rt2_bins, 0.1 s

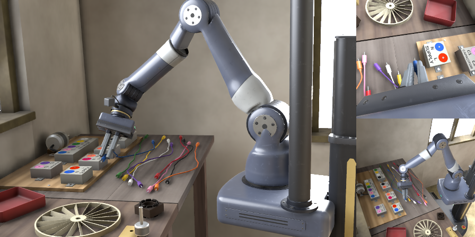R 524 158 85, 2 63 -78, 92 29 26, 11. Base. Camera -314 1203 458, 48 -86 -20, -88 -48 -4

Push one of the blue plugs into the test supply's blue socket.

0 128 128 135 121 118 137 255 128 128 128
